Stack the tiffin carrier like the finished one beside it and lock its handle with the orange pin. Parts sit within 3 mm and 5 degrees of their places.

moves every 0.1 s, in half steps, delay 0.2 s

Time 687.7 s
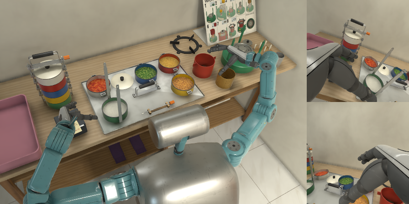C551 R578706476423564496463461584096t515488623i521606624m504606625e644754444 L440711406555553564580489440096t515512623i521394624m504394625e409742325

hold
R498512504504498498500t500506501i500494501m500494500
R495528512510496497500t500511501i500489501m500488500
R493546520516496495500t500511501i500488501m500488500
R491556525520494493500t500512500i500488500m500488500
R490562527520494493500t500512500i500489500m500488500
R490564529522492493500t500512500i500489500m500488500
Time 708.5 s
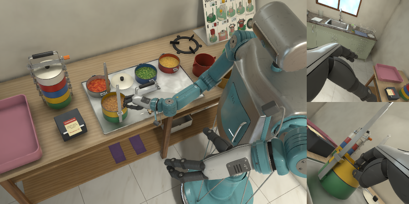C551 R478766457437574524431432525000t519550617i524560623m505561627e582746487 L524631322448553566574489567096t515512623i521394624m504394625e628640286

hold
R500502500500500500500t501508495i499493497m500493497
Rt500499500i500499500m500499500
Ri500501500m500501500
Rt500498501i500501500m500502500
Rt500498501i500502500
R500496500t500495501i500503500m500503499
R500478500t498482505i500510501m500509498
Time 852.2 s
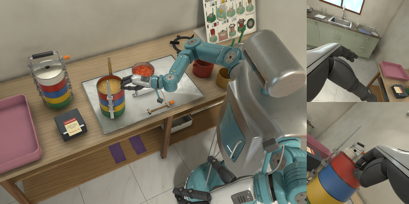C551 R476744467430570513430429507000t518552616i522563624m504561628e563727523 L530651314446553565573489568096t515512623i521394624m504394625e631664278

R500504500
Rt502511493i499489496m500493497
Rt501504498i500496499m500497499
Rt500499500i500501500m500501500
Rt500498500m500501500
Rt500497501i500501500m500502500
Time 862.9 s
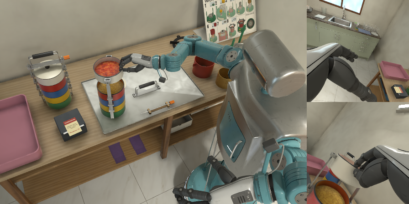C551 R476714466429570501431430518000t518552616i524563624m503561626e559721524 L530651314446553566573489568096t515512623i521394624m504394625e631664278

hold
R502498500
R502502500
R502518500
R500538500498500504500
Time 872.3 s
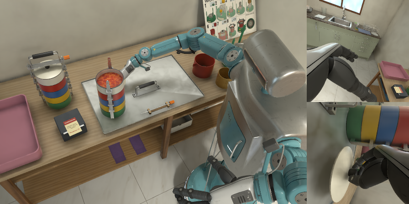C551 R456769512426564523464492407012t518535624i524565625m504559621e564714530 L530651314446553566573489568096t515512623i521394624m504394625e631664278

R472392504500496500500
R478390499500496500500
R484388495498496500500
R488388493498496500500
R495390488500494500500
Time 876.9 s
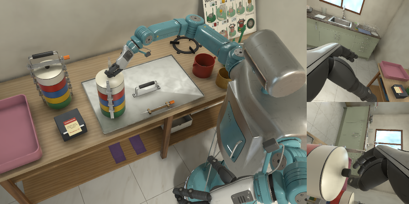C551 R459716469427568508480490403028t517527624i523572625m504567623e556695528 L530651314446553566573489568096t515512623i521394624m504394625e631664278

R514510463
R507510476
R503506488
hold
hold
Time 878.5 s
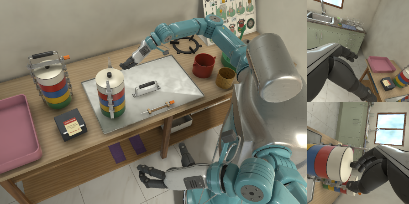C551 R479716483431568525458490410037t516521624i521573625m504573625e579695528 L508651327464553576587489549096t515512623i521394624m504394625e602664269

B504517451
B503513465
B502508480
hold
hold
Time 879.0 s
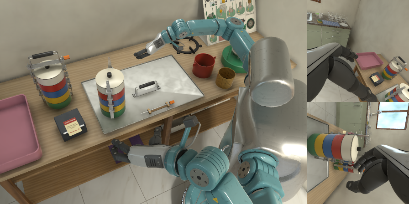C551 R494716499436568537442489420037t516521624i521573625m504573625e604695524 L494651340479553582594489532096t515512623i521394624m504394625e573664266

hold
hold
hold
hold
hold
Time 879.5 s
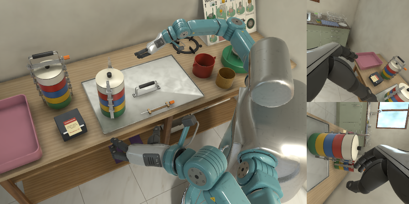C551 R494716500437568538441490420037t516521624i521573625m504573625e605695523 L494651341479553582594489531096t515512623i521394624m504394625e571664266

R497514518498502502500
R494530538498506502500
R490548561496508504500
R487560575494510506500
R487568585494512506500
R489568587494514508500
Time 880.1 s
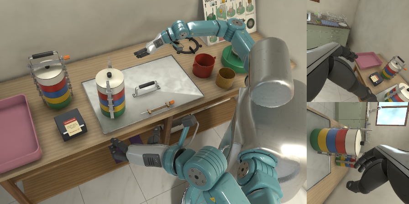C551 R493721507437567539439487422037t516521624i521573625m504573625e606697523 L494651341479553582594489531096t515512623i521394624m504394625e571664266

R491570587493514508500
R495572584493516508500
R499572582491518511500
R503574578491520513500
R514574567489524515500
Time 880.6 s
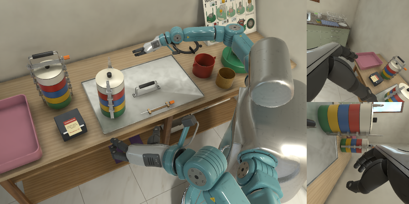C551 R491740530437565542431478432037t516521624i521573625m504573625e607704523 L494651341479553582594489531096t515512623i521394624m504394625e571664266

R527570550487528515500
R540554524485532517500
R546536493485532517500
R552520465485530517500e543478509
R557510448485530517500e543482507
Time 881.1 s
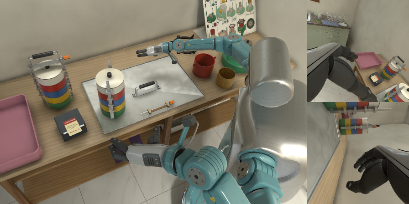C551 R496758545439563549421460453037t516521624i521573625m504573625e611716521 L494651341479553582594489531096t515512623i521394624m504394625e571664266

R556502432485530517500
R551492423485532517500
R545490415485532517500
R539488413485532517500
R531488416483530517500
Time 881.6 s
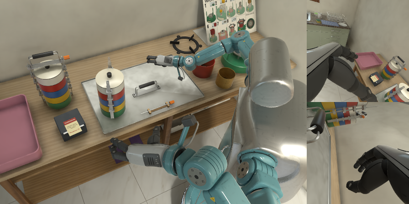C551 R511760531445561557420443483037t516521624i521573625m504573625e621712522 L494651341479553582594489531096t515512623i521394624m504394625e571664266

R523490420485530517500
R513492425485532519500
R504494432485532519500
R496500440485532517500e437566458
R489504447485532517500
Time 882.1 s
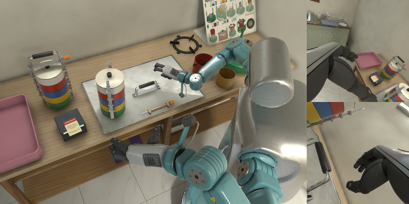C551 R519758509452562563430430515037t516521624i521573625m504573625e615724519 L494651341479553582594489531096t515512623i521394624m504394625e571664266

R479508455485532517500
R472514464485530517500
R464518472485530517500
R461520478487528515500e454550429
R463518484489524513500e468548432
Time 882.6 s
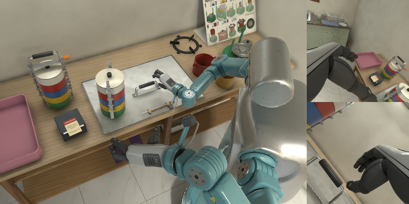C551 R515759495461564566450425543037t516521624i521573625m504573625e598741505 L494651341479553582594489531096t515512623i521394624m504394625e571664266

R471516490491518511500e478538441
R480512493493512508500e485524457
R486508497494508504500e490514471
R494504498498504502500e495508484
hold
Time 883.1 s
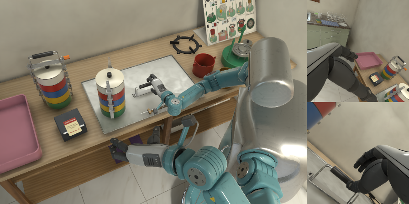C551 R507764491467567567469426559037t516521624i521573625m504573625e589751489 L494651341479553582594489531096t515512623i521394624m504394625e571664266

hold
R493508512e506506496
R485518521e509512489
R485526525
R487526525
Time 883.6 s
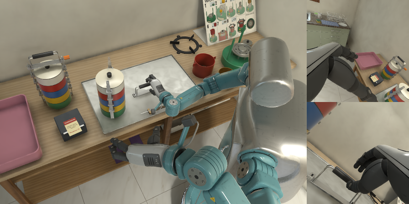C551 R505765492468567567471426560037t516521624i521573625m504573625e589753486 L494651341479553582594489531096t515512623i521394624m504394625e571664266

R489520523
R493514514
R496508506
R498502502
hold
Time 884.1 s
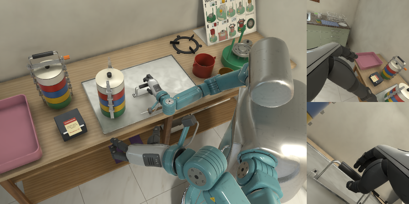C551 R502771498468567567471426560037t516521624i521573625m504573625e590754486 L494651341479553582594489531096t515512623i521394624m504394625e571664266

hold
R500500500t500505500i500495500m500496500
hold
Ri500495500m500495500
Rt499504500i500495500m500495500
Rt499504500i500495500m500496500
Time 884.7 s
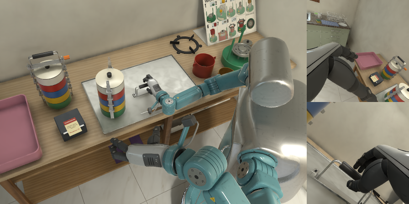C551 R502771498468567567471426560031t516524624i521570625m504570625e590754486 L494651341479553582594489531096t515512623i521394624m504394625e571664266

Rt500504500i500495500m500495500
Rt500504500i500495500m500495500
Rt500504500i500499500m500495500
Rt500504500m500501500
Rt500503499i499496499m500499499
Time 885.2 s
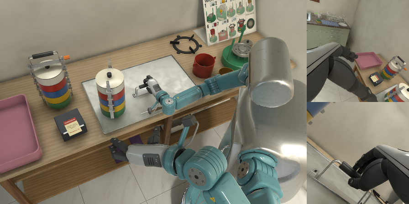C551 R502771498468567567471426560019t515530624i521563626m504564625e590754486 L494651341479553582594489531096t515512623i521394624m504394625e571664266

Rt501510496i499490497m500496498
Rt502517494i499486495m500492497
Rt502519493i499486495
hold
hold
R500478500500496500500
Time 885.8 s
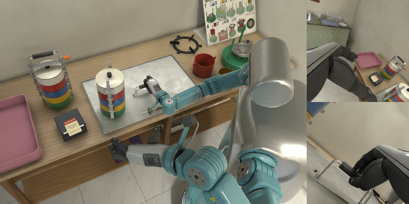C551 R502771498468567567471426560015t515532624i521561625m504562625e590754486 L494651341479553582594489531096t515512623i521394624m504394625e571664266

R500454498500492500500
R495434490500480500500
R493424482500470500500
R491418477500464502500e515470547
R490414473500462502500e509464548
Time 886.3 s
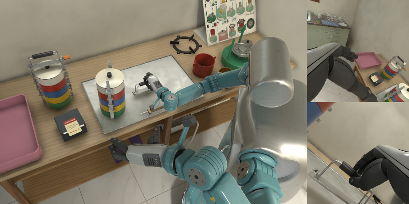C551 R501763497463567564466426558015t515532624i520561625m504562625e591752489 L494651341479553582594489531096t515512623i521394624m504394625e571664266

R486412469500462500500e503462542
R484408467500462500500e496462536
R480404465500462500500e490458533
R478402465500464500500e484456529
R474402464500464502500e477454523
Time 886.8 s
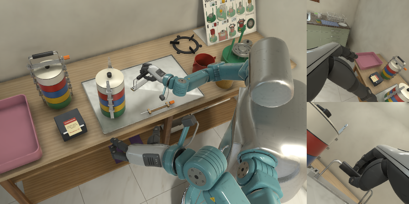C551 R497740489443567547449426543014t515532624i520561625m504562625e593743501 L494651341479553582594489531096t515512623i521394624m504394625e571664266

R470404464500464502500e473452520
R464404466500466502500e467450514
R458408467500466500500e462448508
R446414465500466500500t501518494e458450501
R434424468500466502500e453452493
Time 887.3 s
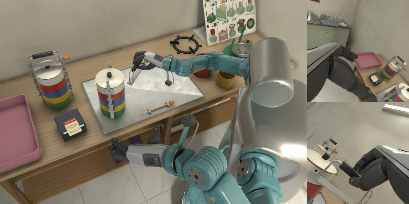C551 R489714479430567527438425524014t515532624i520561625m504562625e586730507 L494651341479553582594489531096t515512623i521394624m504394625e571664266

R422442473500468502500e455456489
R414462477500470500500
R421482485500474500500
R433496492500478502500
R452504497500484502500
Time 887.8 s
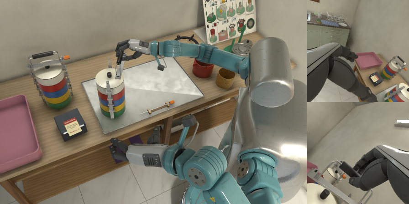C551 R470696470426567505433426504015t515532624i520561625m504562625e574717505 L494651341479553582594489531096t515512623i521394624m504394625e571664266

R468506498500490500500
R484504499
hold
hold
hold
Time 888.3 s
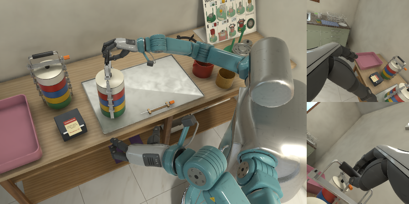C551 R459695468425566495434425495015t515532624i520561625m504562625e569713502 L494651341479553582594489531096t515512623i521394624m504394625e571664266

hold
R498506502500500498500
R498510502
R498510500500502498500
R498508500
R500506500
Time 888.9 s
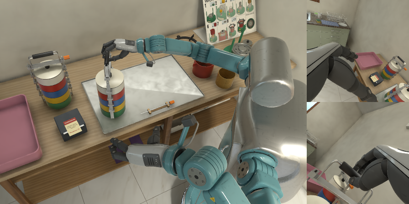C551 R458697468426567495433426495015t515532624i520561625m504562625e569714502 L494651341479553582594489531096t515512623i521394624m504394625e571664266

R500506502
R500504500
R500502498
R502502498
Rt500519494i500487496
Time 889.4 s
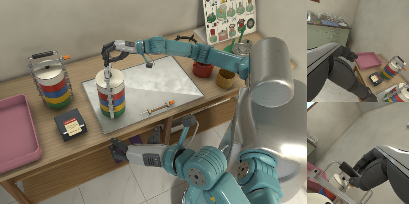C551 R458698468426567496433426496015t515532624i520561625m504562625e569715501 L494651341479553582594489531096t515512623i521394624m504394625e571664266

R500502502
hold
hold
hold
R500510500
R500522498500502500500
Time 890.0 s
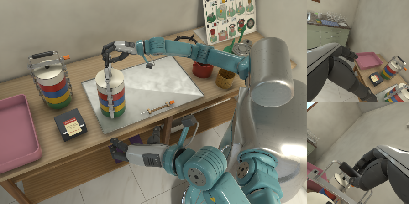C551 R458699468426567496433426496015t514532624i521561625m504562625e569715501 L494651341479553582594489531096t515512623i521394624m504394625e571664266

R500528498
R502524500500502500500
R502518500
R500514500
R500506500
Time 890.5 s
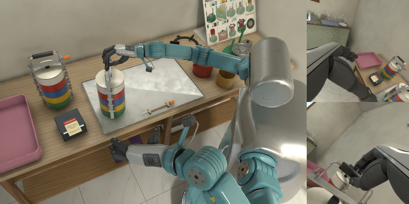C551 R458704468426567496433426497015t514532624i521561625m504562625e570718501 L494651341479553582594489531096t515512623i521394624m504394625e571664266

hold
R500502500
hold
Rt501514496i500491497m500496499
Rt500505499i500497499m500498500
Rt500499500i500501500m500501500
Rt500499500
Rt500498500i500501500m500502499
Rt500498500i500502500m500502500
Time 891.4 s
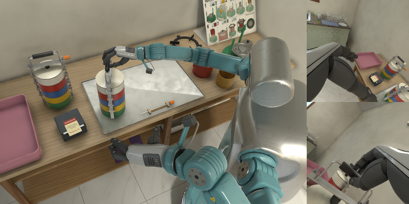C551 R458706468426567497433426497017t514531624i521563626m504563625e570720500 L494651341479553582594489531096t515512623i521394624m504394625e571664266

Rt500494500i500507500m500506500
Rt501493500i500509499m500507500
Ri500506500
hold
hold
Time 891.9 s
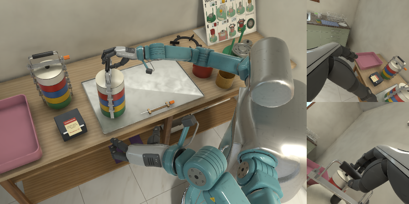C551 R458706468426567497433426497031t514524624i521570625m504570625e570720500 L494651341479553582594489531096t515512623i521394624m504394625e571664266

hold
R502498502
R516486501
R530472502
R534472502504490498500
R534484502510480493500
R536498500513474491500
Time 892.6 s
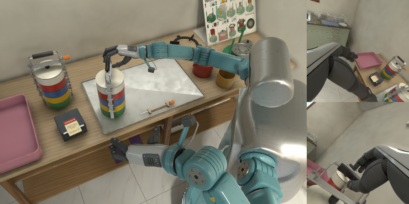C551 R461703468426567497433426497034t515523624i521571626m504571625e572719502 L494651341479553582594489531096t515512623i521394624m504394625e571664266

R542510495513468491500
R548520495513466491500
R552526495515466491500
R554534495515464491500
R556540495515464489500
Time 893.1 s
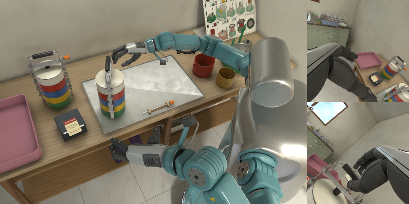C551 R472703467433573487432433472034t515523624i521571626m504571625e581710512 L494651341479553582594489531096t515512623i521394624m504394625e571664266

R556544495515466489500
R556548497515466489500
R554550499515464489500
R552550499515464491500
R552552501515464491500
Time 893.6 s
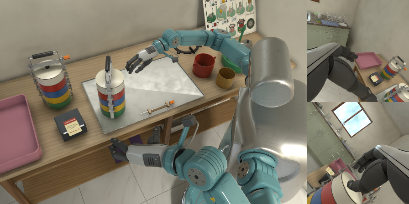C551 R488715466445581479440445442034t515523624i521571626m504571625e591707518 L494651341479553582594489531096t515512623i521394624m504394625e571664266

R550554503515464491500e512508503
R549554507515466489500
R547554507515466489500
R545556509515466491500
R543556509515466491500
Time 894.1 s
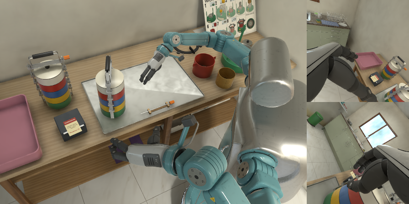C551 R502729466460588476459459418034t515523624i521571626m504571625e596710519 L494651341479553582594489531096t515512623i521394624m504394625e571664266

R543556511515466489500
R541556512517466489500
R539554516517466491500
R539554516515466491500
R539554516515466491500
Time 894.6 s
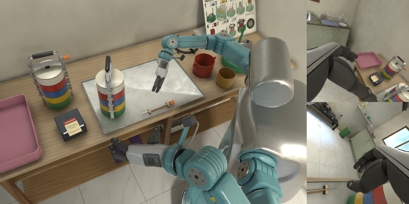C551 R515744469475595479485475404034t515523624i521571626m504571625e595713518 L494651341479553582594489531096t515512623i521394624m504394625e571664266

R539554516515466489500e488502495
R539554518517466489500
R537554518517466491500
R537552516515466491500
R537550516513468491500
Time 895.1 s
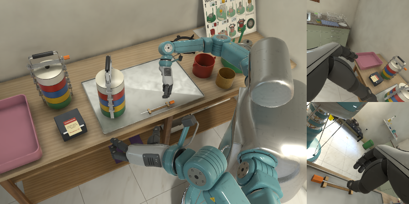C551 R526759474489599487515489402034t515523624i521571626m504571625e593715517 L494651341479553582594489531096t515512623i521394624m504394625e571664266

R531542514514474493500
R525534511512478493500
R518524507508484496500
R512516505504490498500
R506508504502496498500
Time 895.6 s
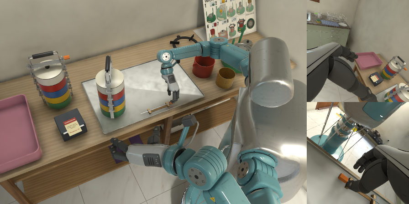C551 R535771478498600498540499408034t515523624i521571626m504571625e590717515 L494651341479553582594489531096t515512623i521394624m504394625e571664266

hold
hold
hold
R496512500t500504500i500496499m500496500
R496524500m500499500
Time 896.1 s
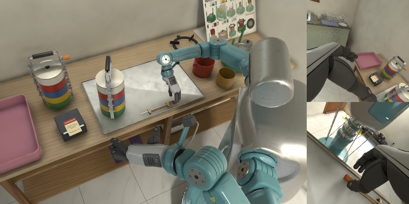C551 R537773479500600500544500410034t515523624i521571626m504571625e590718515 L494651341479553582594489531096t515512623i521394624m504394625e571664266

R498532498t500502500i500497500m500499500
R500534498t500501500i500500501
R500528500t500505499i500498500m500498500
R500518500t500501500i500499500m501500500
R500508500t500504499i500496499m500499500
